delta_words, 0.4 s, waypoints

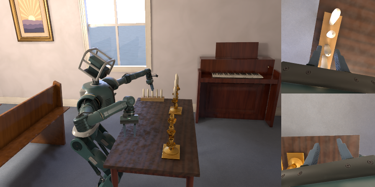R -88 698 1182, 0 95 -30, -100 -1 -2, 47. L 109 798 2325, 25 97 -5, -18 0 -98, 35. Base. Camera 930, -1 34 94, 100 3 0

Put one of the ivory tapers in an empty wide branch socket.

R right 0 L left 1 down 33 tipaway 0 B500500500
